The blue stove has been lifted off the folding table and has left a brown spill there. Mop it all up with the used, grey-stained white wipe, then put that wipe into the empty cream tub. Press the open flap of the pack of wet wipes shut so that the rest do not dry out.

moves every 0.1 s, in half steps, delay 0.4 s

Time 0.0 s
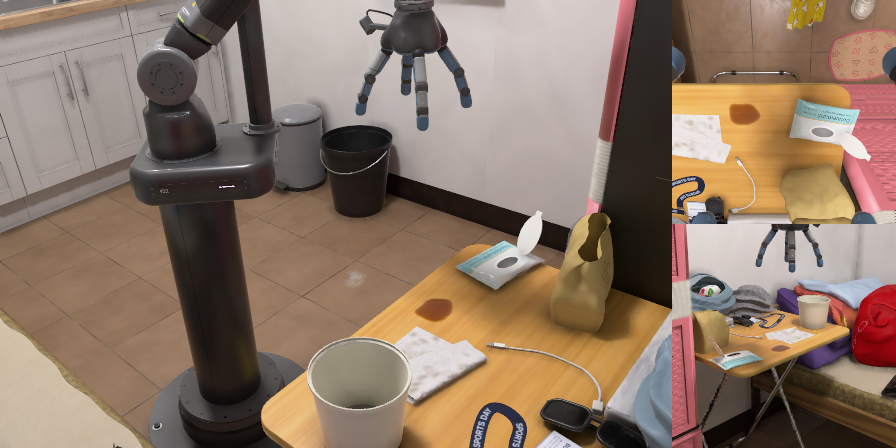C529 R526582497500600500600500505150t500414647i586500647m500586647r414500647e467524567

hold
R499508488t500506500i494500500m500494500r506500500
R497522468498502499500t500512500i489500500m500489500r511500500
R495542439497506497500t500511500i489500500m500489500r511500500
R492560411495508495500t500509499i490500499m500490499r510500499
R490572391494508493500t500506500i489500500m500489500r511500500
R487580379492510492500t500505500i489500500m500489500r511500500
R488584375492510492500t500505500i488500500m500488500r512500500
R487586373492510492500t500507500i489500500m500489500r511500500
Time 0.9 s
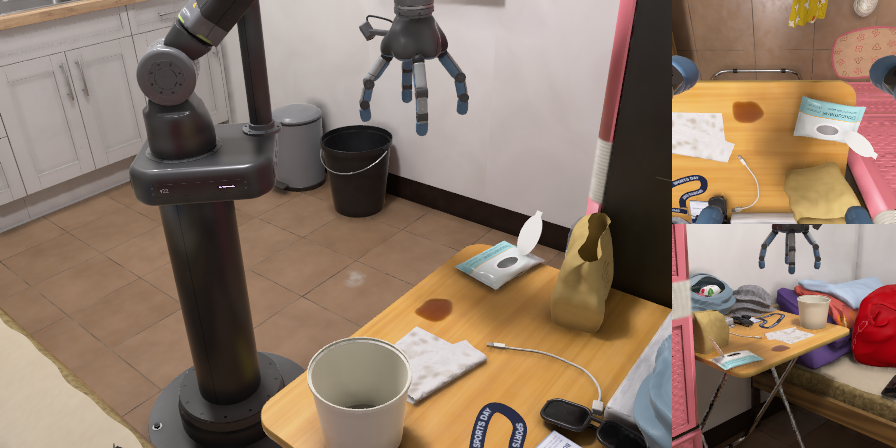C529 R525585494500600499600500504135t500425647i576500647m500576647r424500647e468525566

R487586371492510492500t500508500i489500500m500489500r511500500
R487586373492510492500t500508500i488500500m500488500r512500500
R488588375492510492500t500508500i488500500m500488500r512500500
R489590378492510492500t500509500i488500500m500488500r512500500
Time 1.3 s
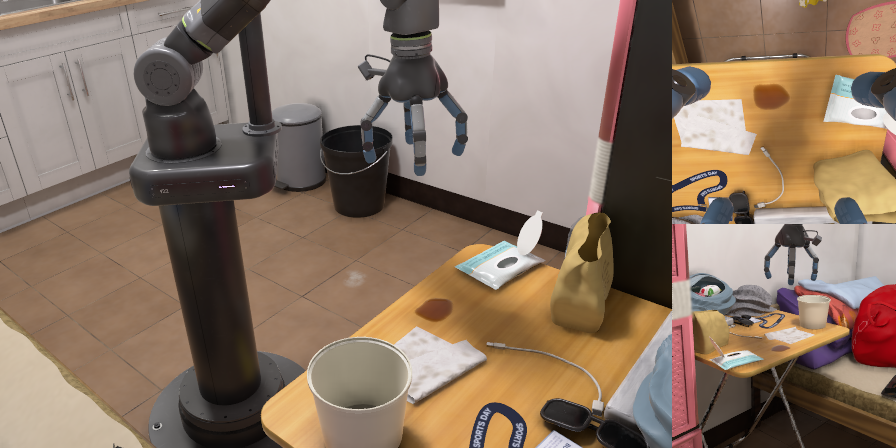C529 R524596476504600496600496499115t500432647i563500647m500563647r437500647e472532556

R491596386492510492500t500509500i488500500m500488500r512500500
R494602396493510491500t500510500i488500500m500488500r512500500
R500610409494508493500t500512500i494500500m500494500r506500500
R501616423t500512500i494500500m500494500r506500500
